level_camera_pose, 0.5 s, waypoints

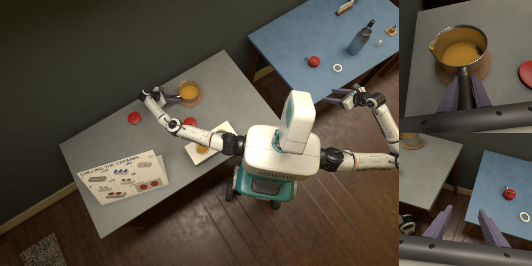R 596 1365 668, -44 75 50, 76 0 65, 64. L -273 1586 794, 63 72 28, 42 -1 -91, 27. Base. Camera 1630, -8 94 33, 100 8 0
R649841417456575550576500565064 L432896448563572528542499409027 B500500500

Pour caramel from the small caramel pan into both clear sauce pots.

R649841417457574551576500565064 L432897448563572529542499409056 B499500500
